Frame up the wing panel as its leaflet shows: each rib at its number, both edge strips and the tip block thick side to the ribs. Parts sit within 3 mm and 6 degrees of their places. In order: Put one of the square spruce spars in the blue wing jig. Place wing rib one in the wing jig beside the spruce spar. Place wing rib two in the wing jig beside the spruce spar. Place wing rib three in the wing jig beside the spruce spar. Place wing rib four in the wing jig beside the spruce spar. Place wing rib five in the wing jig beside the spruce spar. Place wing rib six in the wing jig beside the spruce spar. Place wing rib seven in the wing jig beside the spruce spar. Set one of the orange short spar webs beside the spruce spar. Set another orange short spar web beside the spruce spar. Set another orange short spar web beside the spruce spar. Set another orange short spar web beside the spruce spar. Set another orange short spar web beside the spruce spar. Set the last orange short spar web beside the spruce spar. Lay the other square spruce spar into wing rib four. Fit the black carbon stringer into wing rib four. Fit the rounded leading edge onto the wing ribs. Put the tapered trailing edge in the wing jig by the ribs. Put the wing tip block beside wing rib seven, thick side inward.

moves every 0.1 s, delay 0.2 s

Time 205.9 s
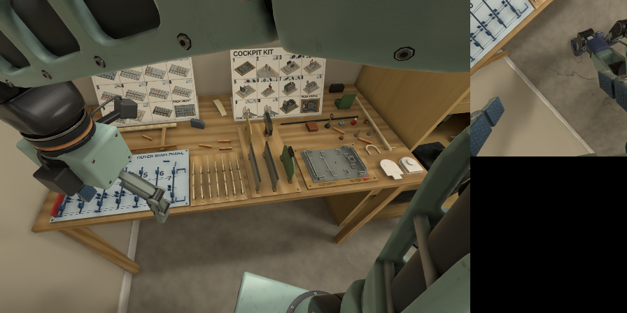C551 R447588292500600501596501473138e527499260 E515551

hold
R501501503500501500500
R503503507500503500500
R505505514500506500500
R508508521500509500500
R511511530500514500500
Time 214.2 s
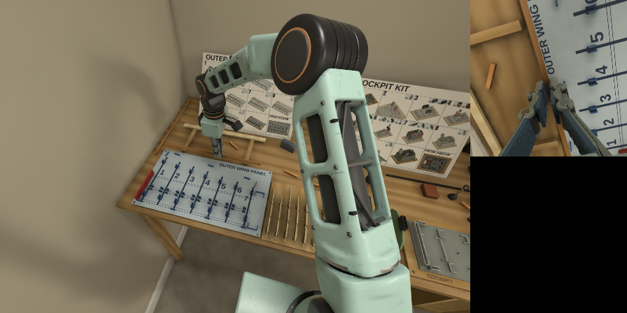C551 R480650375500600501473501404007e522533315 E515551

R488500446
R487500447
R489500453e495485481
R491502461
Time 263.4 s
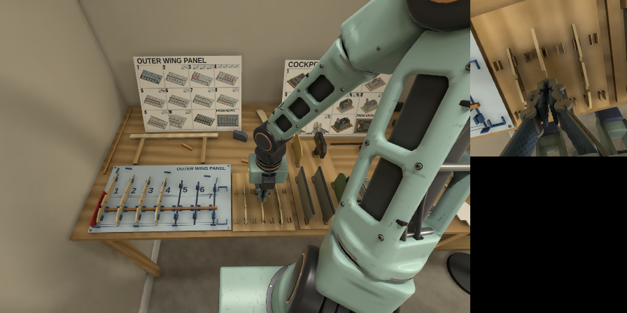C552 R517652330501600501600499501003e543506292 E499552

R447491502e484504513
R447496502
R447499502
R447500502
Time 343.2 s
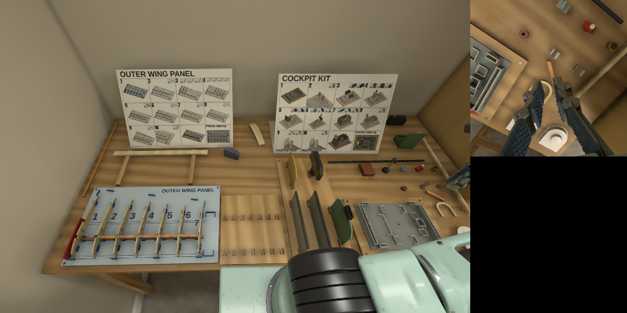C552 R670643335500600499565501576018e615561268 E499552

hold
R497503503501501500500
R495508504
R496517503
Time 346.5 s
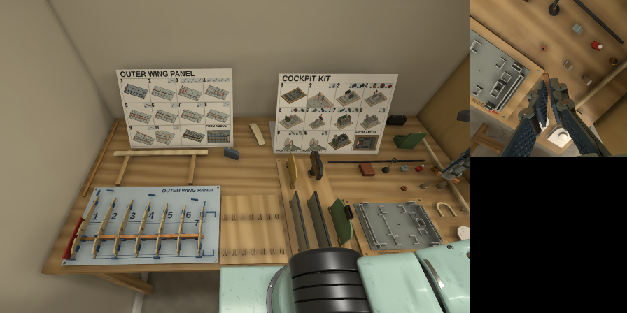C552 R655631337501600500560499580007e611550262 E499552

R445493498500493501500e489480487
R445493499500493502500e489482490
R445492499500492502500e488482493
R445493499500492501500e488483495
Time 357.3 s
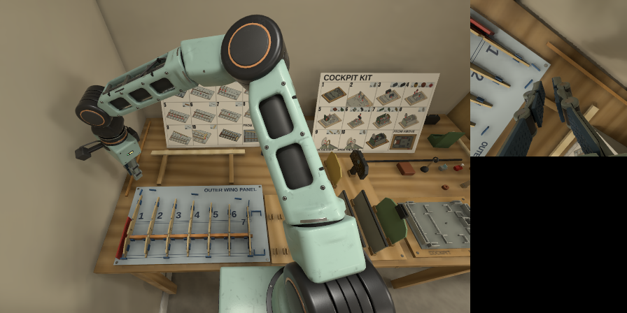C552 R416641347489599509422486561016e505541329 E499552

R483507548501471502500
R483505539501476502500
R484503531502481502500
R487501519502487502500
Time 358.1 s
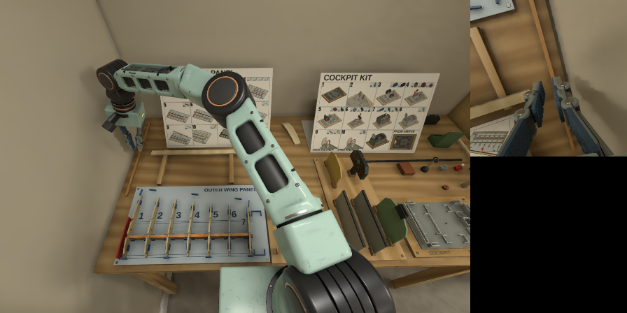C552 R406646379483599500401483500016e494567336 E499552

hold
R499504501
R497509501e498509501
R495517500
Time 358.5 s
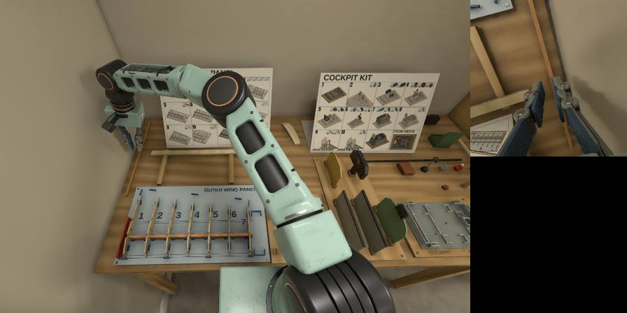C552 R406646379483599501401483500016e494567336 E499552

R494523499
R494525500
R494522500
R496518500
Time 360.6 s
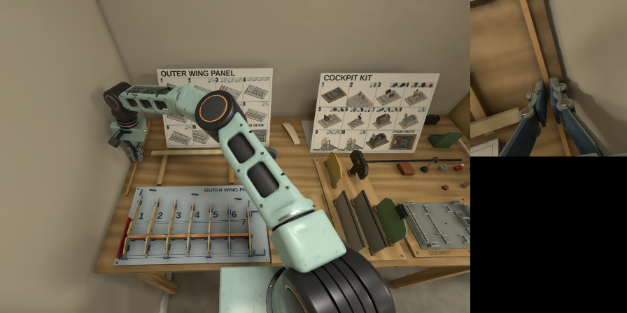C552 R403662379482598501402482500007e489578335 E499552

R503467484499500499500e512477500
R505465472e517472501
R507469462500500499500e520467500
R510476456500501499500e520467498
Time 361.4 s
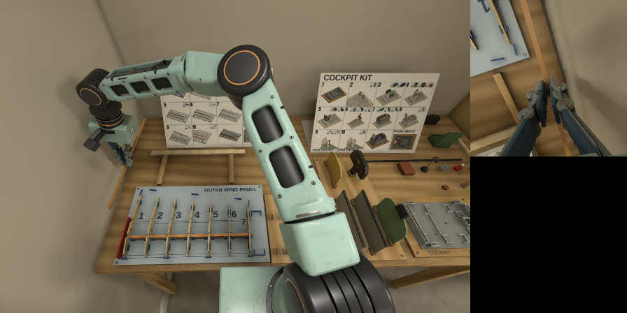C552 R408639355483599502402483505007e502554335 E499552

R538502464499526499500e523465485
R542506469499529498500e520466483
R541509475498531498500
R541512478498532499500
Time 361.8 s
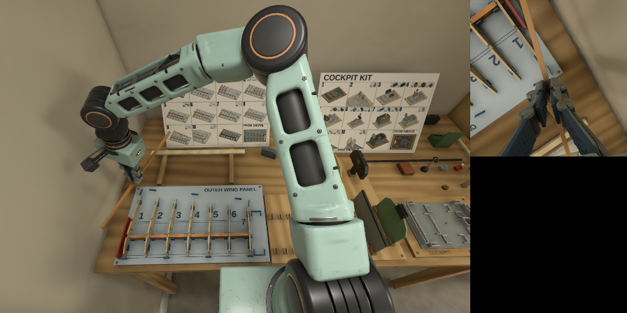C552 R422638338485599507408484536007e512539329 E499552

R540512476499533499500
R538510474499533499500
R533509470499532499500
R529509467499532499500e493480475
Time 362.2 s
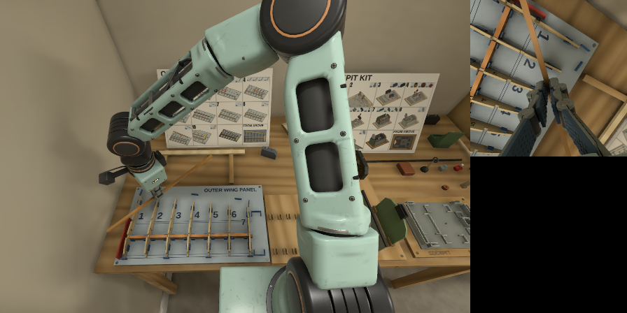C552 R439643327490599512436485575007e517525320 E499552

R523507463499531499500e489483476
R518506461499528499500e485486476
R512508465499523499500e484491481
R509510473499518499500e485497488
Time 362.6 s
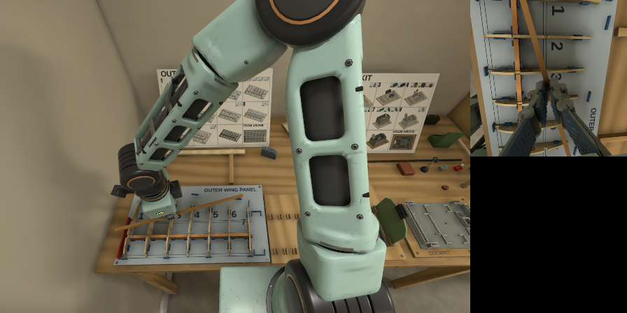C552 R450647312496599514477486596007e514515308 E499552

R505511484499511500500e488501497
R502510493500505500500e491503502
R501506498
hold
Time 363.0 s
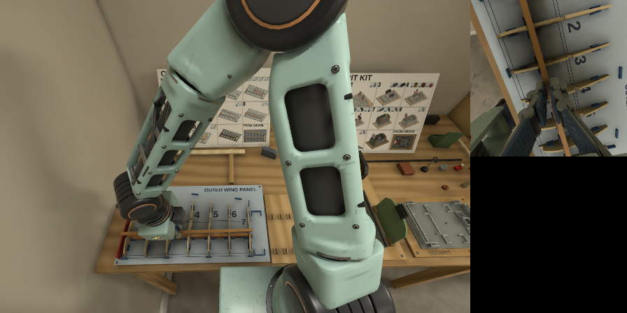C552 R454650302500599514498486599007e508513302 E499552

R500500500
hold
hold
R500501500498500500500
R500502501496499501500
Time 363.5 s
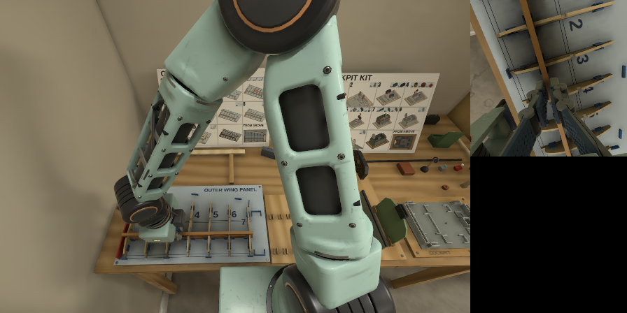C552 R454652301500599514500486599007e507513302 E499552

R500504501
R501506500498500500500
R501506499
R500505500
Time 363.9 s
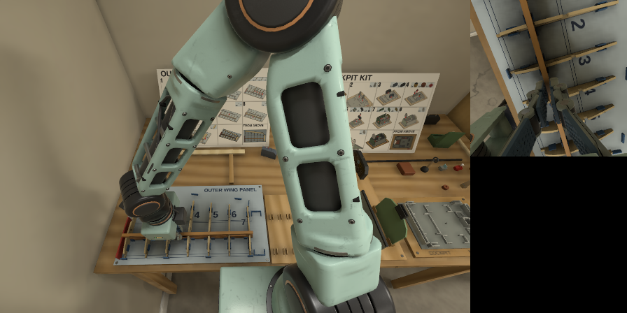C552 R454653302499600510499490600007e508515304 E499552

R500504500
R500503501
hold
hold
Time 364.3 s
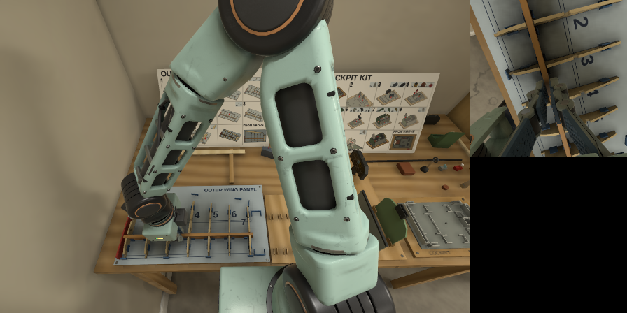C552 R454655302500600509499491600007e506516306 E499552

hold
R500500500
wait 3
R500500500500500500514
R500500500500500500508
hold
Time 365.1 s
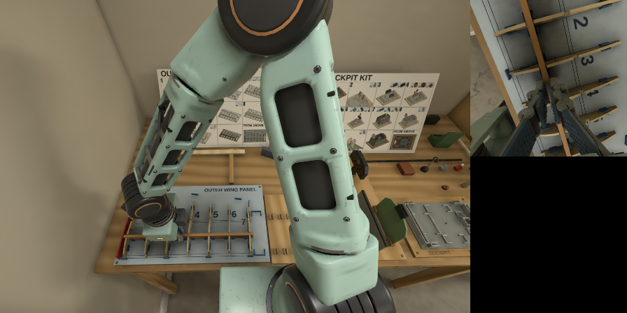C552 R454655302500600509499491600007e506516306 E499552

hold
R500499500
R500495500
R502489501
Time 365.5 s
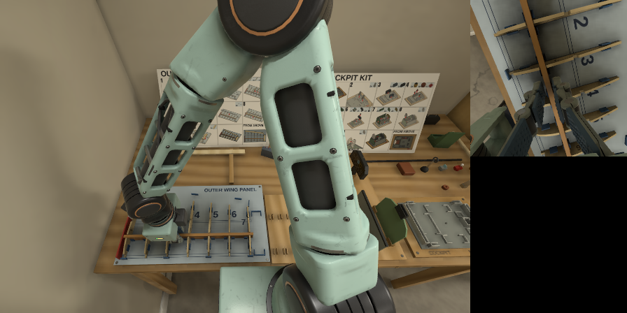C552 R454655301500600509499491600015e506516306 E499552

R507481504499500500503
R516476508
R530477514499500500497
R541481519
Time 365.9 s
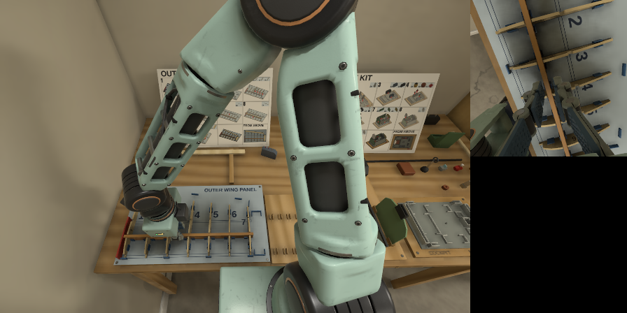C552 R456649303499600509499491600018e511513304 E499552

R546486522e543487480
R548490523499500500500
R550493523
R550494523499500499500
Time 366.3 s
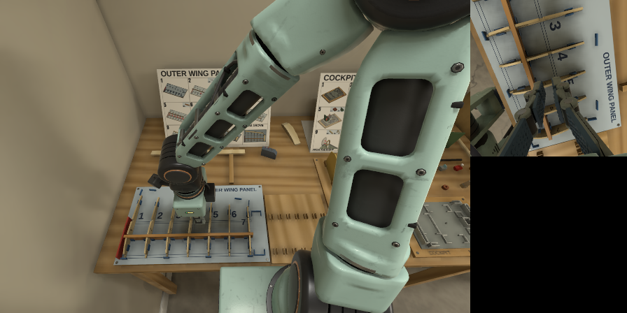C552 R474641311499600508499492600014e529506295 E499552

R549494523
R550494524499500499500e535501485
R551494523e536504488
R550494523
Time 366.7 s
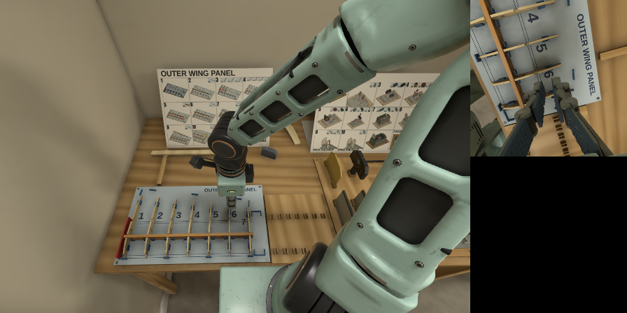C552 R496638321499600506498494600014e545503286 E499552

R549494523499500499500
R549495523
R551495524
R550494523
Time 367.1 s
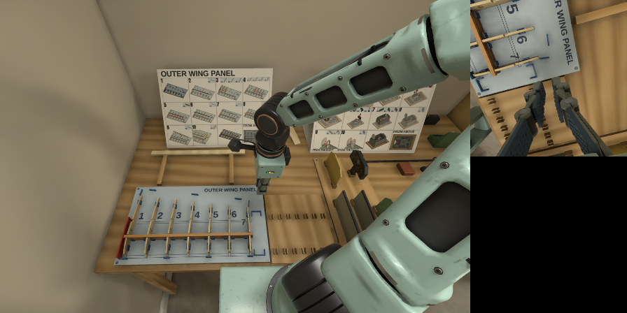C552 R518636331499600504498496600014e561506281 E499552

R550494523499501499500
R550495524
R549495524e523515497
R549494523500500498500e522515498
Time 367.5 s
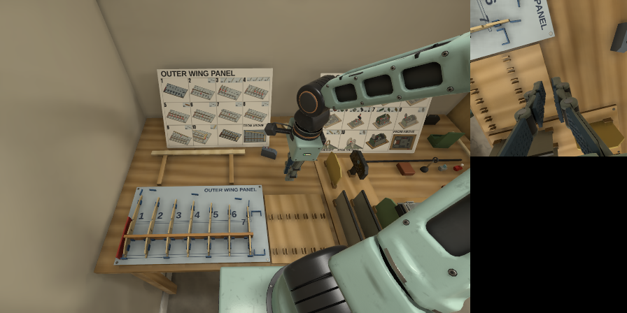C552 R541633341499600503499497600014e573511276 E499552

R549494523
R549495524499500499500
R549495524
R548494524
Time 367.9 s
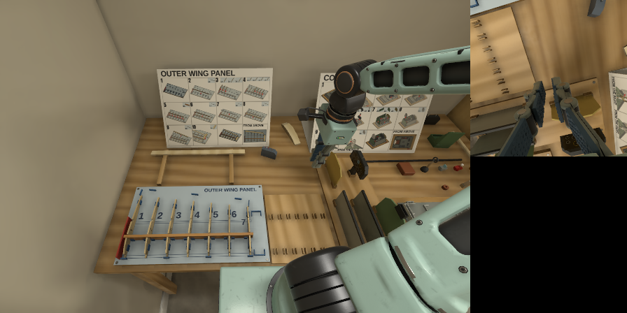C552 R563631351500600502499498600014e584518275 E499552

R548494523500500499500
R548495522e515519510
R544496521499500499500e514519511
R537496518e509516511
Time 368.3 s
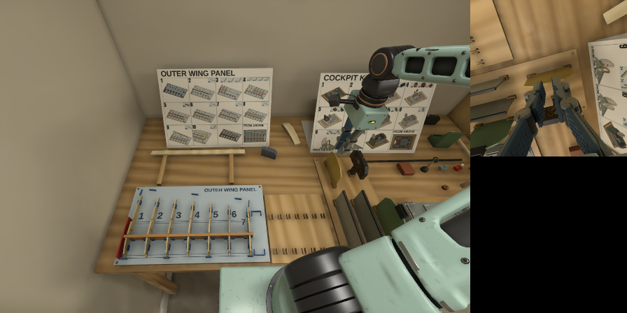C552 R584628360500600501499499600014e591525278 E499552

R526497513
R515498508
R506498504
R501500501
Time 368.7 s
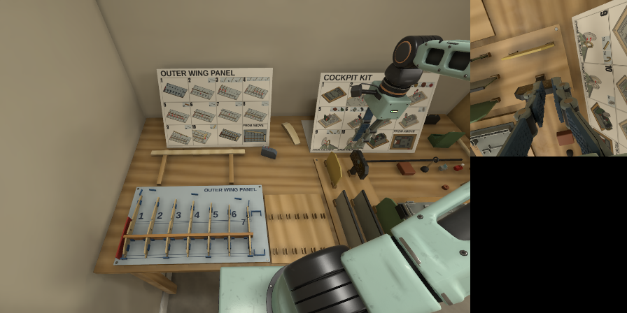C552 R599626367500600500499500600014e596533282 E499552

R500500500
hold
hold
B500497500
B500493500
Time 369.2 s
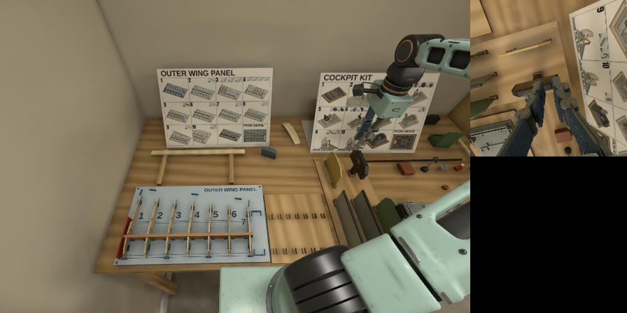C552 R600626367501600500499500600014e596533283 E499552

B500488500
B500484500
B500480500
B500477500
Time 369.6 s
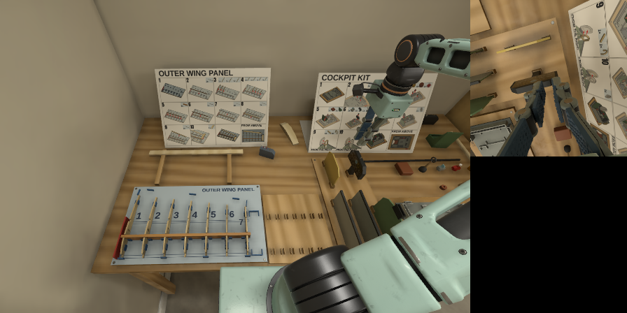C552 R600626367501600500499500600014e596533283 E499552

B500473500
B500469500
B501467500
B501466499
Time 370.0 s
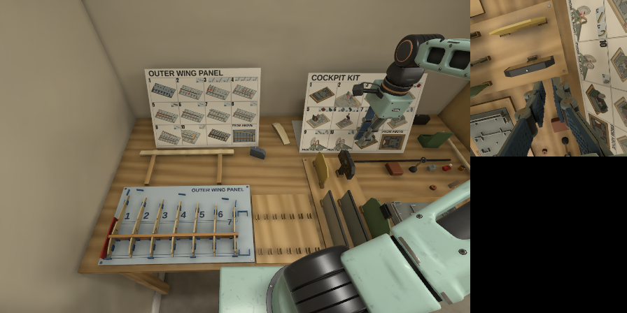C552 R600626367501600500499500600014e596533283 E499552

B500465499
B500463500
B500463500
B500463500
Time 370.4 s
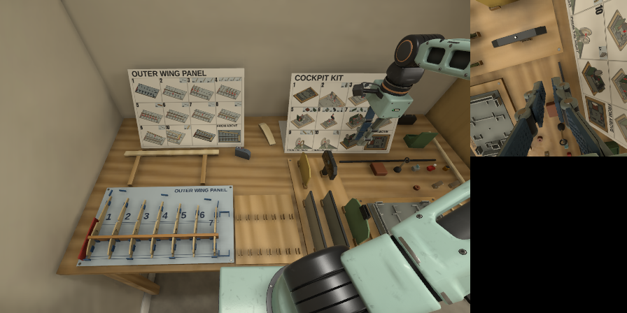C552 R600626367501600500499500600014e596533283 E499552

B500463500
B500465500
B500468500
B501470500
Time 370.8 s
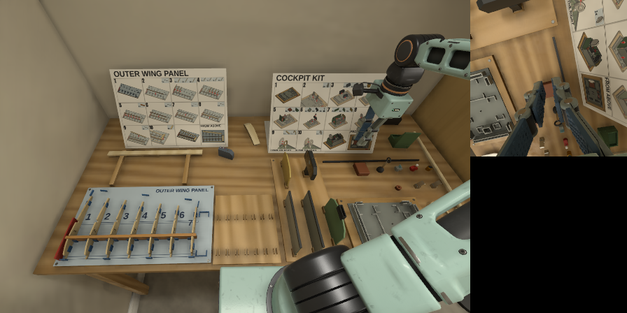C552 R600626367501600500499500600014e596533283 E499552

B501473499
B500477499
B500480500
B500484500
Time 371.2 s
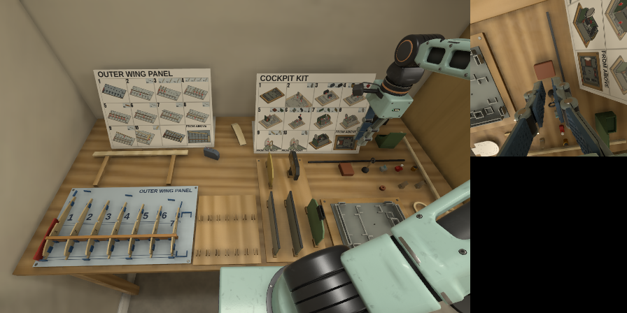C552 R600626367500600500499500600014e596533283 E499552

B500488500
B500493500
hold
hold
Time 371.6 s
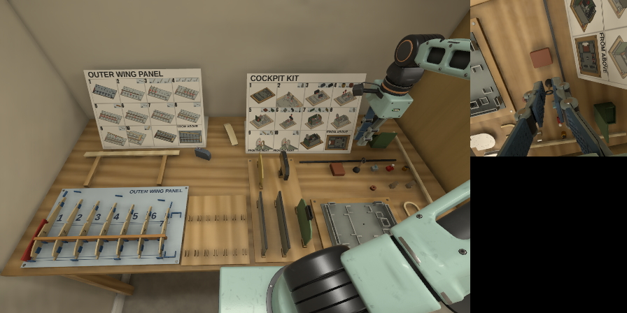C552 R600626367500600500499500600014e596533283 E499552

hold
R501505502
R502512505
R503523510
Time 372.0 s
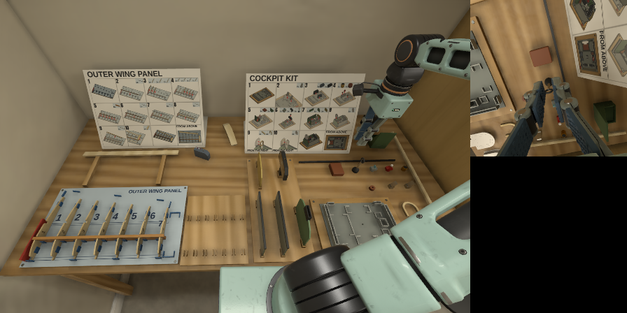C552 R600626367501600500499500600014e596533283 E499552

R504531514
R504534515
R504532513
R502531507e506519511
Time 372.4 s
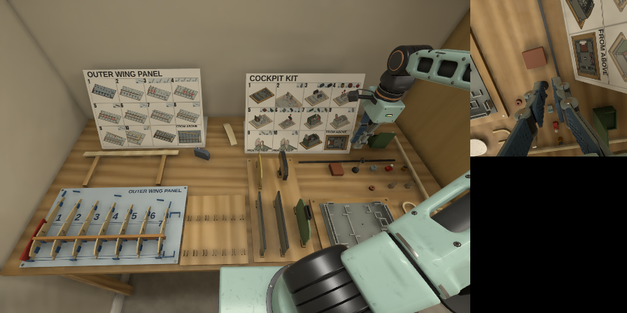C552 R601635371500600500499500600014e598539288 E499552

R501532503e507518507
R500531501
R500530500
R500525500
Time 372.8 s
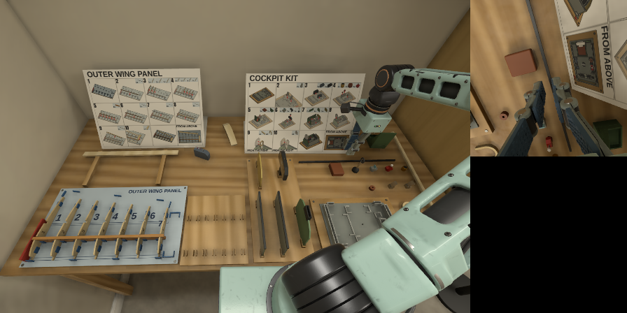C552 R602649375500600500499500600014e600547294 E499552

R501520500
R500514500
R500509500
R500504500
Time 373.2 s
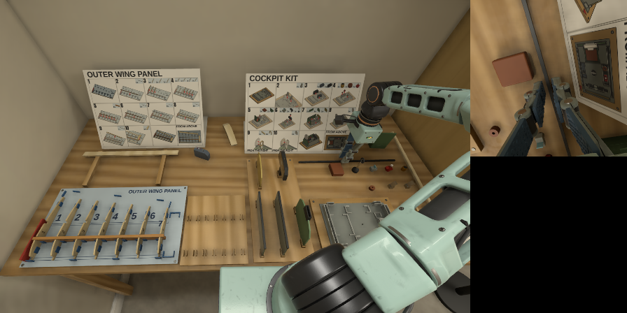C552 R602661375500600500499500600014e602553297 E499552

hold
hold
R500500500500500500486
hold
hold
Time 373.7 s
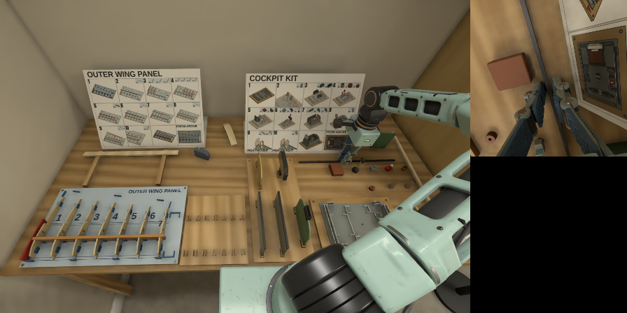C552 R602663375501600500499500600014e602554297 E499552

hold
hold
hold
hold
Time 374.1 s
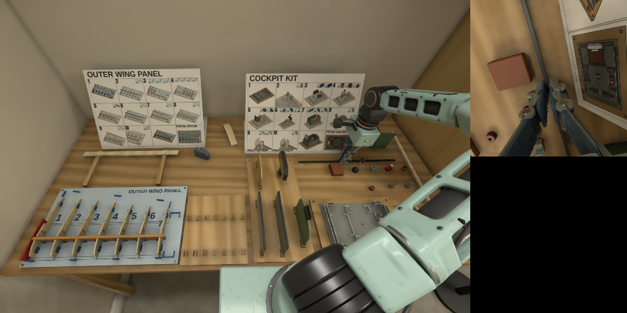C552 R602663375501600500499500600005e602554297 E499552

hold
R500494500
R500488500
R500478500e499491494
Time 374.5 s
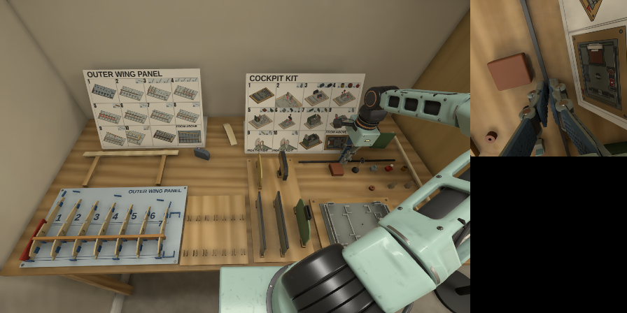C552 R602663375501600500499500600005e602554297 E499552

R500469500
R500458500
R500451500
R500448500e492478490
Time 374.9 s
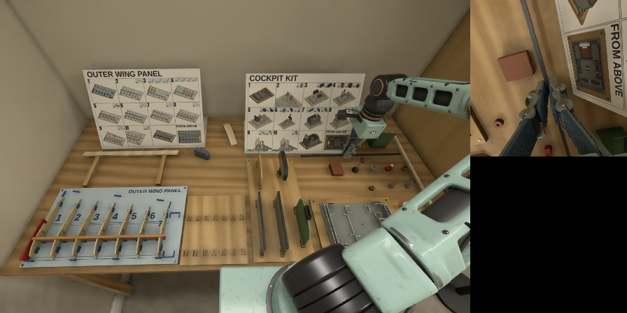C552 R602652375501600500499500600005e601549295 E499552

R498452499e492481491
R488464496e491482492
R476476493e490482492
R462488489e489481492
